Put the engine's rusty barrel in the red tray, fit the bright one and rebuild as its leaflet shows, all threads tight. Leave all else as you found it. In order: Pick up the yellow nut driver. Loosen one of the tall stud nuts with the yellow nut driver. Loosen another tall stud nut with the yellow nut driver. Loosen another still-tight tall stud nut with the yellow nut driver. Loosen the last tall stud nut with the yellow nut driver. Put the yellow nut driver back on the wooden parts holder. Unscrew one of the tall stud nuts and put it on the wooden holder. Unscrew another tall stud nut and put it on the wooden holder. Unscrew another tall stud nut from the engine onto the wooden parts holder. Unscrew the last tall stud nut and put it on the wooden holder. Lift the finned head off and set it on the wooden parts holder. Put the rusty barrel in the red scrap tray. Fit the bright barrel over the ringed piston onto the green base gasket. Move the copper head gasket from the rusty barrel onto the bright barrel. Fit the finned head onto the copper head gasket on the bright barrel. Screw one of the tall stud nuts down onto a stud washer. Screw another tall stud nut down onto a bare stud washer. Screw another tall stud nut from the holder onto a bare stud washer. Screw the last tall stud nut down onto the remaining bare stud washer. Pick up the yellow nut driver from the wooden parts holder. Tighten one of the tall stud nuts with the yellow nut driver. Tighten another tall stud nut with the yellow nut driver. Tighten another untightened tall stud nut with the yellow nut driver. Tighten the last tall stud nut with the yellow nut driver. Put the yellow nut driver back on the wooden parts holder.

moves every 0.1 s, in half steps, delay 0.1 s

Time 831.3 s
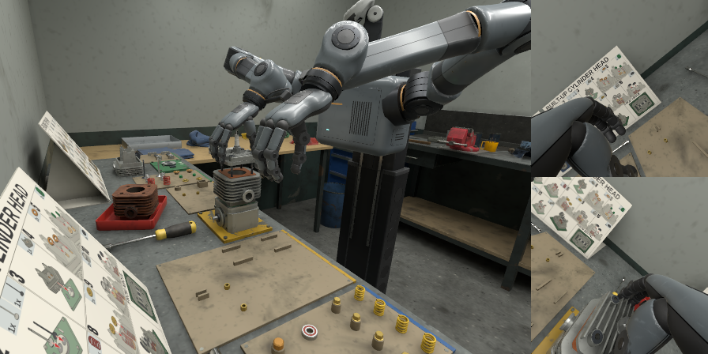C517 R479543437503600504416504445090t517492623i528599624m506599625r483599621e471478536 L504532370501600500584500554044t517484623i526423625m506424624r485423621e613466397

R500510500i499479501r499494501
R502510502i499479501r499494501
R500510502i499479501r499494501
R500508502i499479502r499494501
Ri499479502r499494501
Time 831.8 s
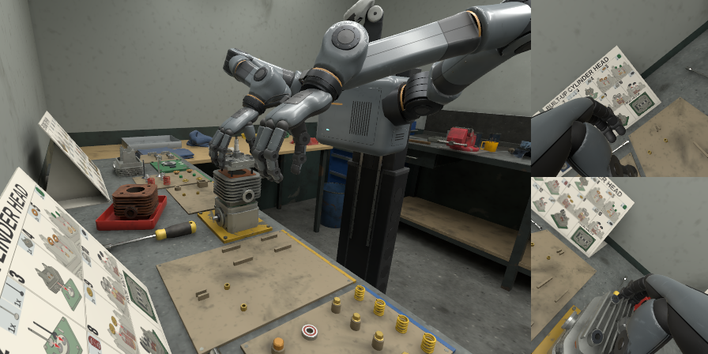C517 R479546437503600504417504445090t517492623i528599624m506599625r483599621e470480535 L504532370501600500584500554044t517484623i526423625m506424624r485423621e613466397

Ri499479502r499494501
Ri499479502m499489500r499494501
Ri499479502m499489500r499494501
Ri499479502m499489500r499494501
Ri499479502m499489500r499495501
R502498502i500479501m499489500r499495501
R500500502i500478501m499489500r499495501
R500502502i500478502m499489500r499495501
Rt501532503i500479502m499489500r499495501
R500502502i500479502m499489500r499495501
